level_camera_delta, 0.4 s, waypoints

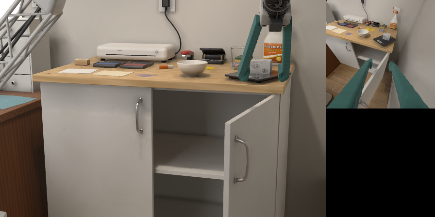R 307 254 1588, 6 68 73, 100 0 -7, 91. Camera 717, 0 22 97, 100 1 0

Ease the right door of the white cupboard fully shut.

R481521355477486501500
